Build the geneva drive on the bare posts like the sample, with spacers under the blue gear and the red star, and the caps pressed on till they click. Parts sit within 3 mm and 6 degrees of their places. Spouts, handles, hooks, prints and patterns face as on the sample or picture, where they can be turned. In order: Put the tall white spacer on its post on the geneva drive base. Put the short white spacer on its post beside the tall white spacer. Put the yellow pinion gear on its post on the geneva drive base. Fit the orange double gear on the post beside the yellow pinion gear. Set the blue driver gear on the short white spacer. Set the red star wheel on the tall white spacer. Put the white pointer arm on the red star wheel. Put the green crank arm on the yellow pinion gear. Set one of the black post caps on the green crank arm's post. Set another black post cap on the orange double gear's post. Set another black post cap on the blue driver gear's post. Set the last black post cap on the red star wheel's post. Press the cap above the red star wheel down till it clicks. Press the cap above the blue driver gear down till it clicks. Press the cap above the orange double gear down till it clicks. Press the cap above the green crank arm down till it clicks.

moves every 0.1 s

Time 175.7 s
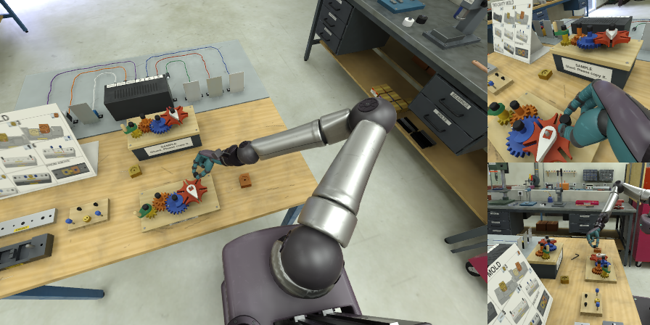C558 R455680349444571457439500579006t515532624i515562626m506545563r490542556l478541551e578598342

R480503467500489500500
R486506477500492500500
R493508487
R497507494
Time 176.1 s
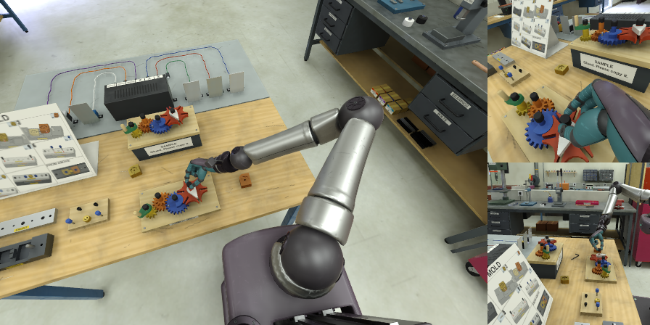C558 R451683341448571452432500573006t515532624i515562626m506545563r490542556l478541551e572600345

hold
R500502499
hold
hold
hold
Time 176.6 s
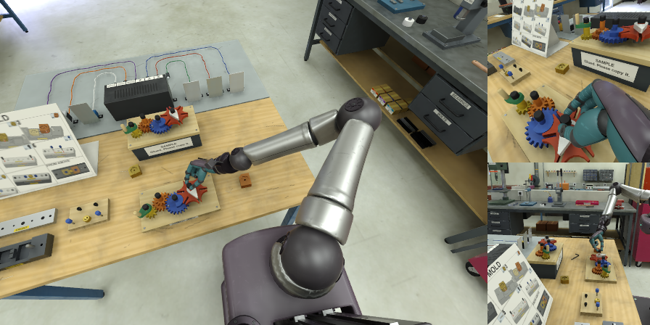C558 R451683341448571452432500573006t515532624i515562626m506545563r490542556l478541551e572601346

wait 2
R501501500
R500503500
R500505500
R500506500
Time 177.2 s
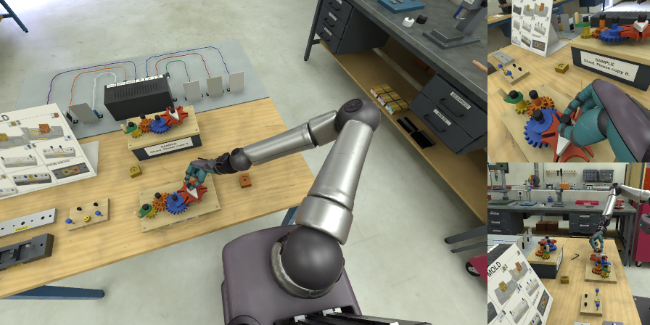C558 R451685341448571452432500573006t515532624i515562626m506545563r490542556l478541551e572602346

R500506499
R500505499
R500505499
R501505499
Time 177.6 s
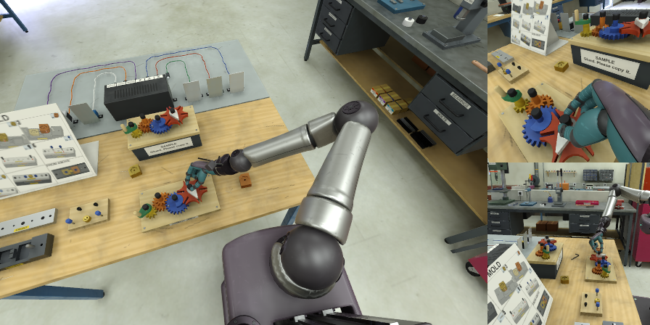C558 R451687341448571452432500573006t516532624i515561626m506545563r490542556l478541551e572604346

R501505499
hold
hold
hold
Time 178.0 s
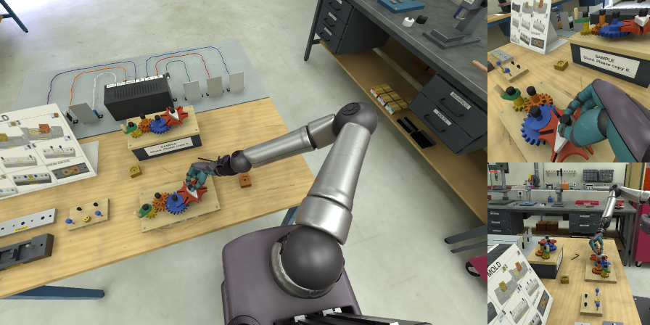C558 R451688341448571452432500573006t516532624i515561626m506545563r490542556l478541551e572606346

Rt501511497i502488496
R500499499t500505499i501495499
R500498499t500499500i500501500
R500497499t500498500i499503500
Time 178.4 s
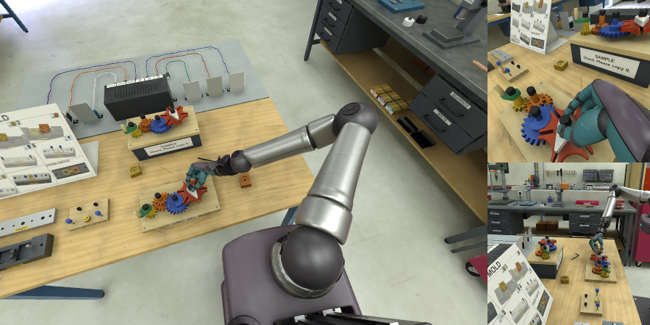C558 R451688341448571452432500573009t515530625i515563626m506545563r490542556l478541551e572605346

R500494499t500496500i499505500
R500490499t500493500i500508500m500498503r500500503l500499502
R500480499503498497500t500495500i500505500m500497505r500499504l500498505
R499473499506496493500m500499507r501497504
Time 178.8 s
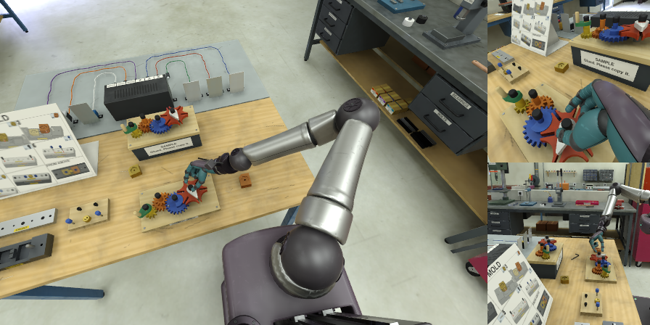C558 R451684341450572453431500573017t515524625i515570626m507542567r490541559l478540555e571602346

R499475498511494489500m500500506r500499505
R498484498514492487500m500501505r500500504l501500502
R498492498516491485500m500501504r500501503
R499495498517491485500m500500502r500500502l501500502
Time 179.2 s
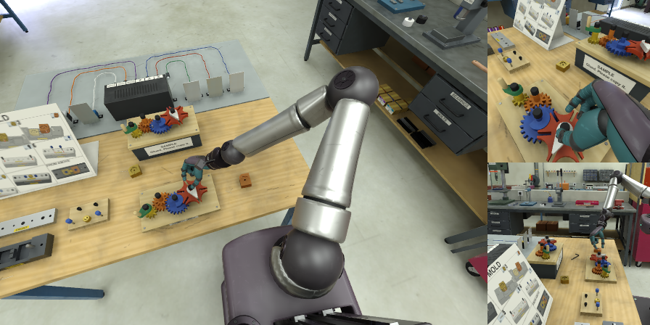C558 R451679341466586461425500566018t515524625i515570626m507543573r490541564l479539557e559580344

R499496498518491485500m500500502r500500502l500500502
R499497497518491485500
R499498497519491486500l500500501
R499498497519491486500e448462473
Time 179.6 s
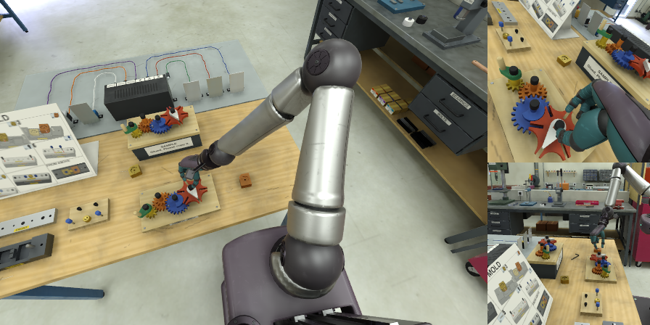C558 R451679341484596478418500558017t515524625i515570626m507543574r490541566l478539559e540562338

R499498497519491487500
R500498497518491488500
R500498497515493491500
R500498498511495494500
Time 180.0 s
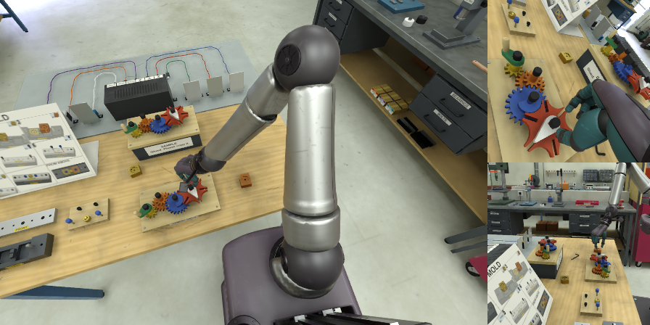C558 R452679342498600496413500550017t515524625i515570626m507543574r490541566l478539559e526553329

hold
hold
hold
hold
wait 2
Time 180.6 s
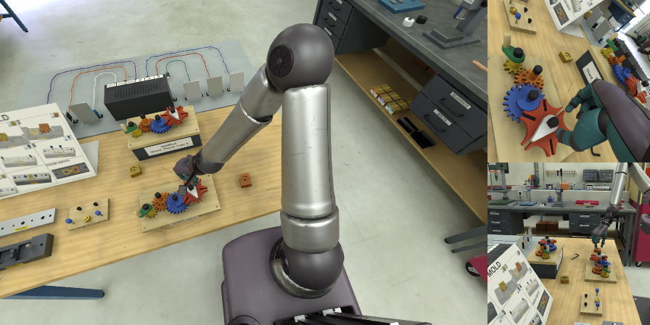C558 R451678342500600500413500549017t515524625i515570626m507543574r490541566l478539559e523551327

R502500499
hold
hold
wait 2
Rt515507500i500507500m499502504r500499501
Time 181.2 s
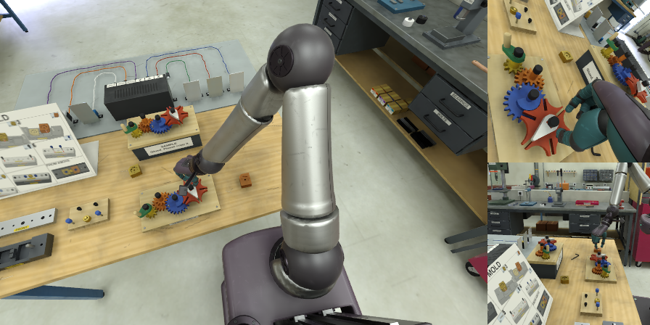C558 R452679342500600500413500549017t515524625i515570626m507543574r490541566l478539559e523551327

Rt539524492i500529498m498511532r500498515l500499506
Rt549544477i506558484m496554551r496523547l497508530
Rt535557462i510561473m497598528r493575548l487542544
Rt502559455i508538479m500596493r493604512l480575524
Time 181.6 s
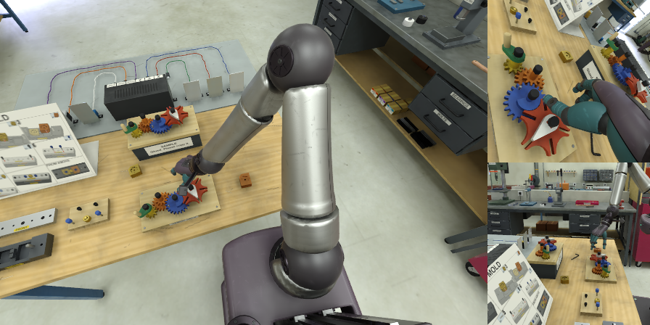C558 R452679342500600500413500549030t568565604i520625613m503596627r486564615l475548592e523551327

Rt486540470i506514489l482570498
Rt490517486i503506494m502511492r500526487l494533489
Rt496501501i499493506m500492506r500501498l500509493
Rt499486510i492464523m499455521r501476514l502495503
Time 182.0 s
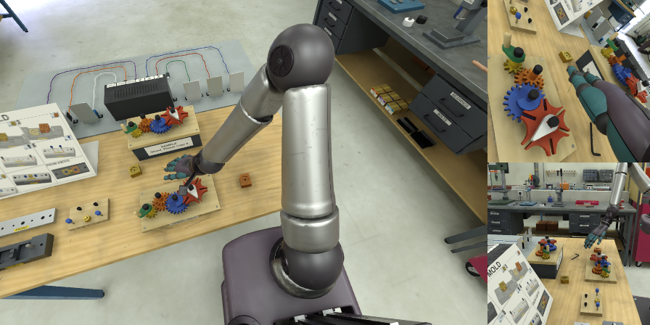C558 R452679342500600500413500549025t558602575i525639602m504645609r483637605l459614594e523551327

Rt491472514i491430527m500413501r504429509l507462511
Rt479460508i495424515m502410464r506408474l515430491
Rt468455496i499445501m503444454r505433452l515435465
Ri501471495r503474457l518469458
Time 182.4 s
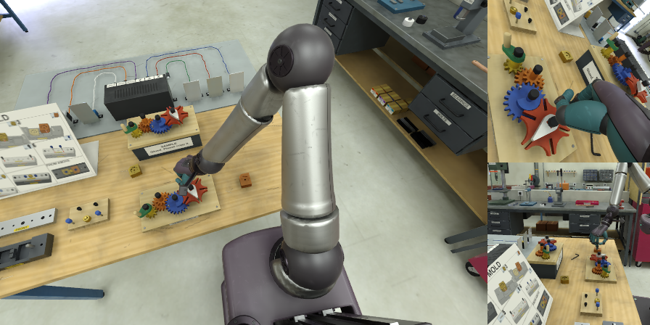C558 R452679342500600500413500549000t537563587i517558627m506546588r489543587l472544585e523551327

Rt485483494i500492498m500497491l506495476
Rt495496497i500497499m500499494r501499493l501500493
R501500499t498498499i500498499m500500495r500500496l500500497
R501501499i500498500
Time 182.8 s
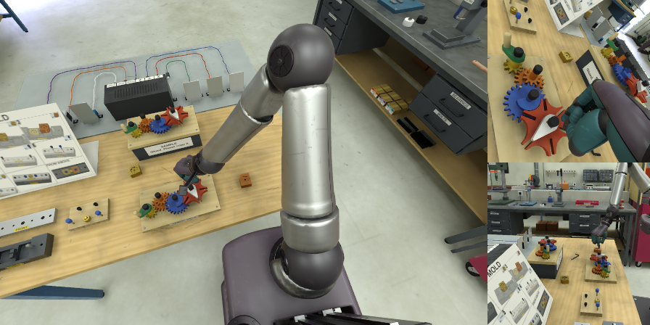C558 R452679342500600500413500549000t522546581i517548624m506543576r490540567l478539561e523551327

R501504499t499498500i500498500
R501509499i500498500
R501513499i500499500
R501513499i500501500
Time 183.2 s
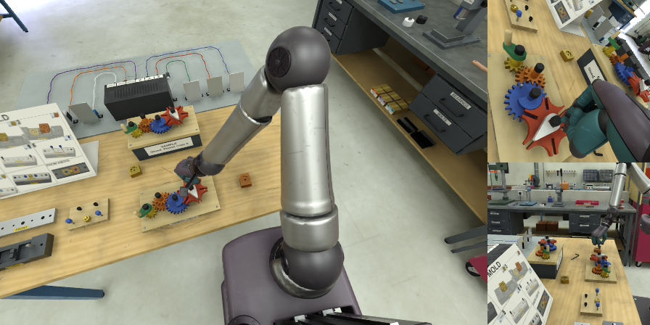C558 R452681342500600500413500549000t521544581i517547624m506543575r490540566l477539560e522554329

R501510499
R502508499
R502508499i500502501
R503510499i500502501
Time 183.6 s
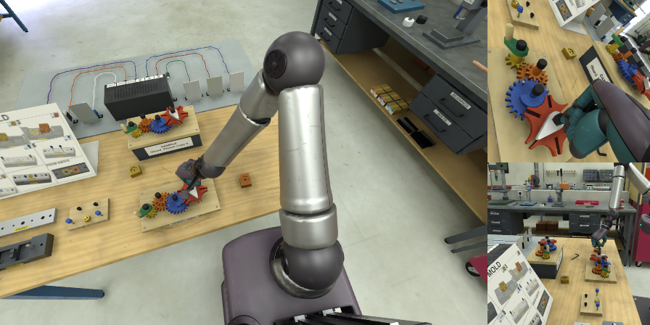C558 R452685341500600500413500549000t521544581i518545624m506543575r490540566l477539560e522557332

R503510499
R503510499i499503501
R503509499500500499500
Ri499505502
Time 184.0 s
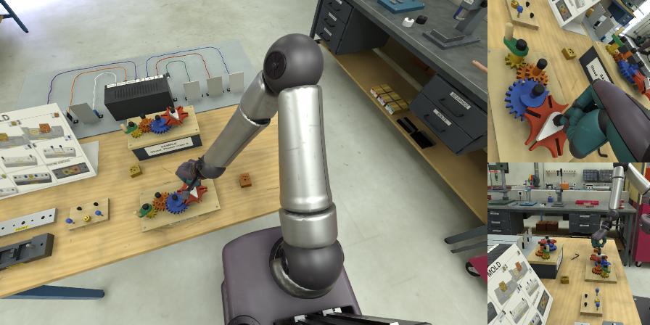C558 R451685342499600500413499549000t521544581i518543623m506543575r490540566l477539560e522558334

Ri499506502
hold
hold
R504511499i498510503
R505513499
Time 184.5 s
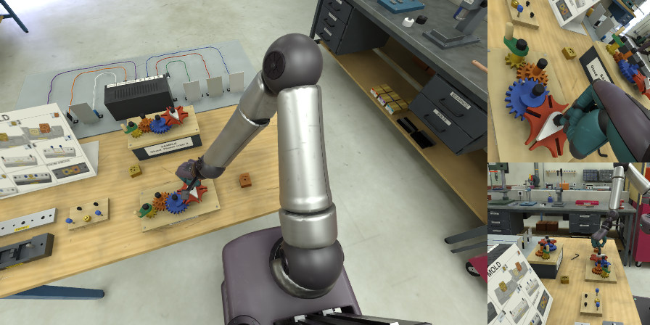C558 R451685342499600500413499549000t521543581i518543623m506543575r490540566l477539560e521558333

Ri498511503
Ri497512504
Ri497513504
hold
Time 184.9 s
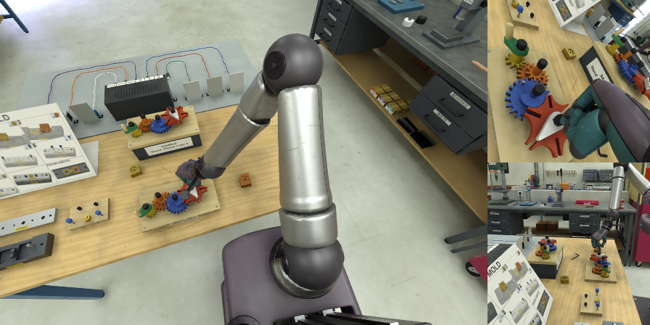C558 R451685342499600501413499548000t521543581i518543623m506543575r490540566l477539560e521558334

Ri498511503
Ri497514504
R505515499i497512504
R506516498i497513504
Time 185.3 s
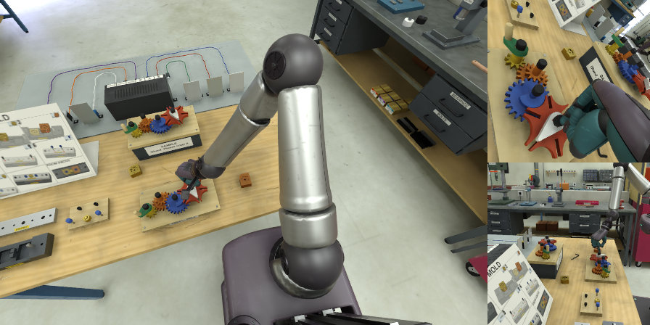C558 R451685342499600501413499549000t521544581i518543622m506543575r490540566l477539560e522558334

R506517498
Ri497516505
Ri496518505
Ri496519505
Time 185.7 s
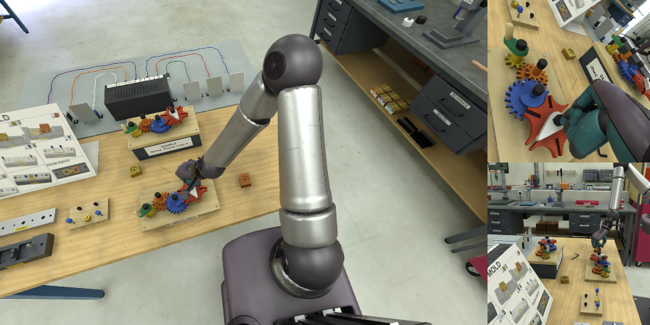C558 R451685342499600501413498549000t521543581i518543623m506543575r490540566l477539560e521558334

Ri496518505
Ri496520505
Ri496521505
R505514499i496522505
R504509499i496521505
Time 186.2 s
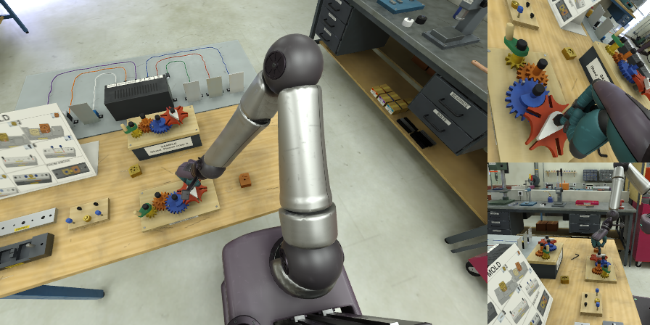C558 R451685342499600501413499548000t521544581i518544623m506543575r490540566l477539560e521558334

R503503500
R501497500i496520505
R500496500i496520504
R499496501
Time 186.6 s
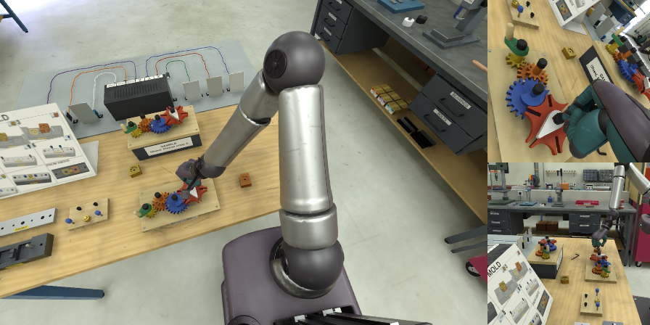C558 R452684342500600500413500549000t521544581i516558627m506543575r490540566l477539560e522556332

Ri499504501
R501498499i502485497
hold
Ri502488497
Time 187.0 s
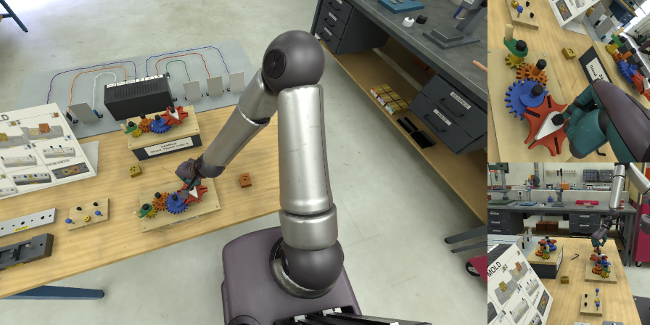C558 R452684341500600500413500549000t521544581i516553626m506543575r490540566l477539560e521555331

R501498499
R499494498
R494490494i500499500
R483491485
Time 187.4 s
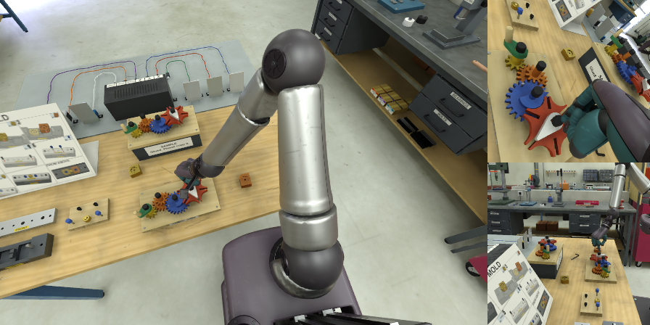C558 R451682341500600500413500549000t521544581i517548625m506543575r490540566l477539560e521554329

R472494477
R467499473
R469503475
R480507482
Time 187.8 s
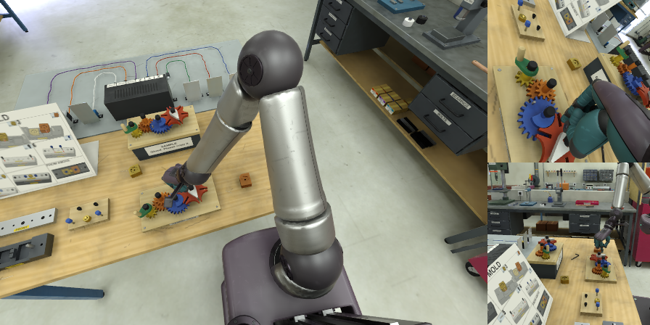C558 R441681333500600500413500549000t521544581i517548625m506543575r490540566l477539560e510553324

R490510490
R498513496
R501515498
R503516499
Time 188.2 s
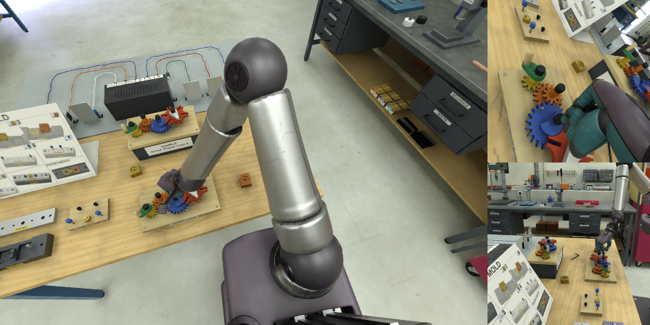C558 R438685331500600501413500549000t521544581i518546624m506543575r490540566l477539560e506556326

R505519498
R505518498i499504501
hold
hold
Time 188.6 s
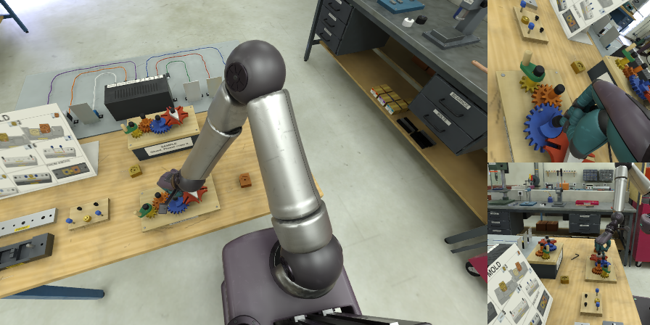C558 R437686332498600501413498549000t521544581i518541622m506543575r490540566l477539560e506557328

hold
Ri498508504
Ri498509504
R508513495i498510504
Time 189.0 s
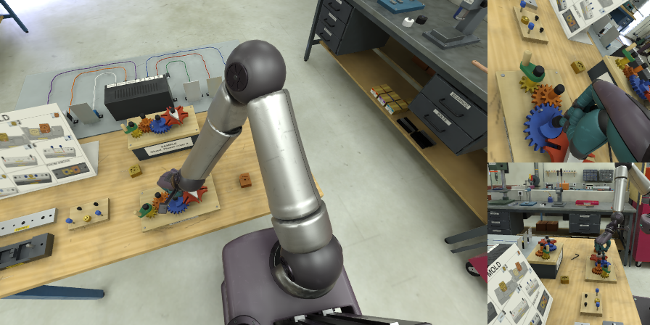C558 R437685332498600501413498549000t521544580i518541622m506543575r490540566l477539560e506557328

R507508496i498511504
R505499496i498512504
R501488498i498513504
R488484500i498512503
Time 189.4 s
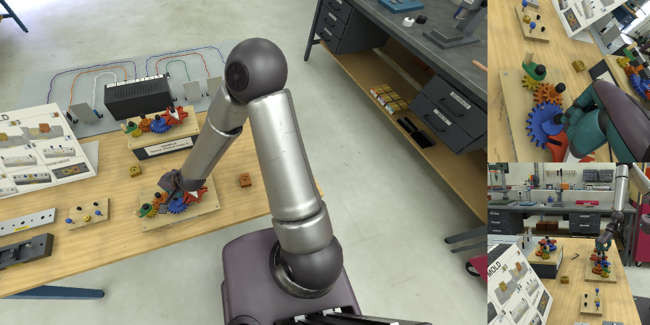C558 R439684331500600500413500549000t521544581i517549625m506543575r490540566l477539560e506555325

R471485503i499507502
R461492504i501496499
R458499504i501495499
R468504503i501494498
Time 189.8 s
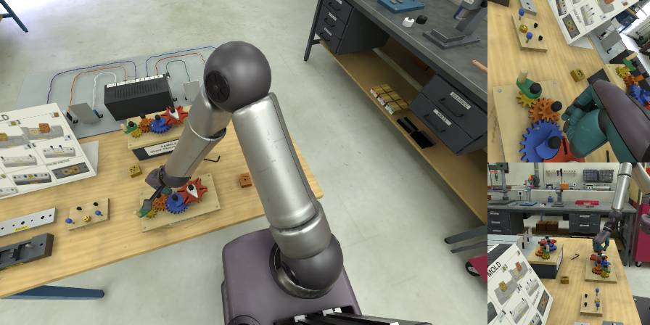C558 R429681332500600500413500549000t521544581i517552626m506543575r490540566l477539560e498553318

R481507502i500497499
R493511501e493513510
R500514500
R502516499
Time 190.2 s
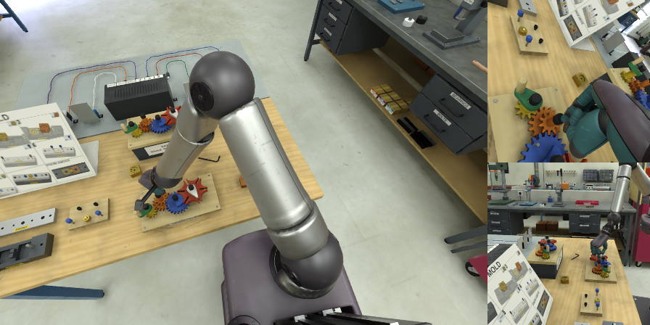C558 R422684333500600500413500549000t521544581i517547624m506543575r490540566l477539560e494557319

R504518498i500499500
R505519497
R506518497i499504502
Ri499504502
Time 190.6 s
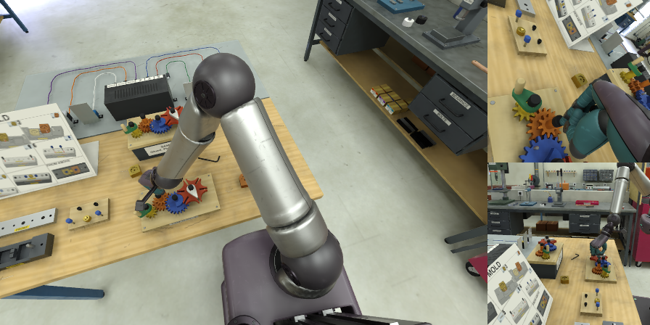C558 R421685334498600501413498549000t521543581i518542622m506543575r490540566l477539560e493559322

Ri499506502
Ri499507503
hold
R507516496i499507503
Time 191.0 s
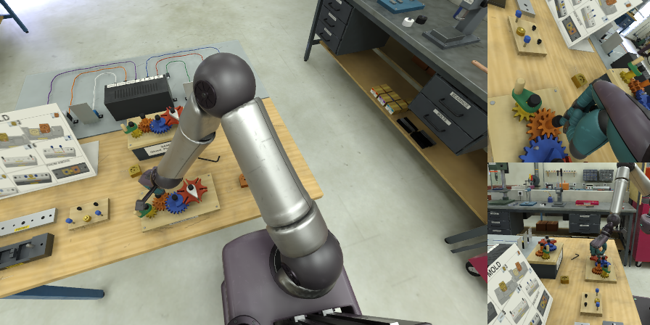C558 R421685335498600501413498549000t521543581i518542622m506543575r490540566l477539560e493559322

R507512496i498510503
R507505495
R505495494i498513504
R500486492i498513504
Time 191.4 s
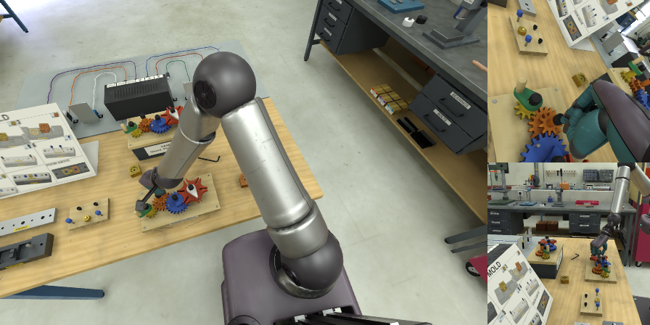C558 R422685333499600500413499549000t521543581i517547624m506543575r490540566l477539560e494558321

R490484483i498510503
R481487475i500501500
R478495470i501494498
R479502472i501494498
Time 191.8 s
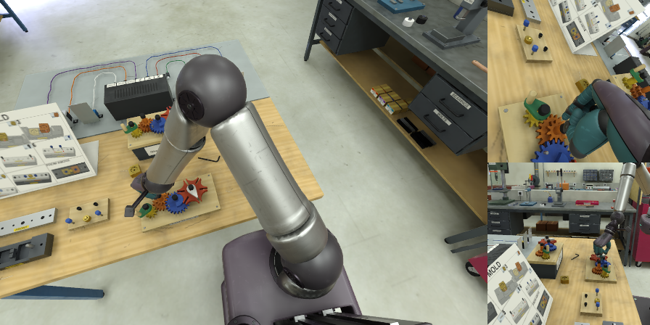C558 R418681327500600500413500549000t521544581i517552626m506543575r490540566l477539560e489554312

R486507481i501496499
R493510489i501496499
R499513496
R502514499i500499500
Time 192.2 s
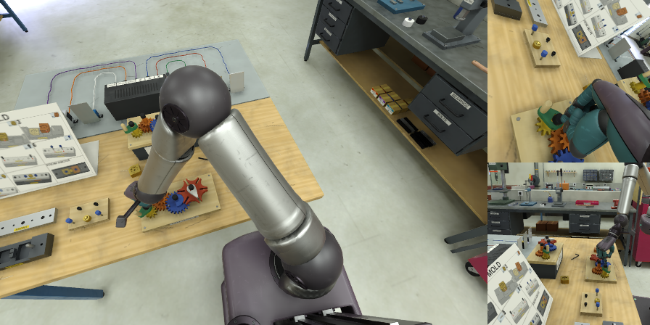C558 R414684322500600500413500549000t521544581i518547624m506543575r490540566l477539560e485556310

R503516499
R505519498i499501500
Ri499505502
R506517497i499506502
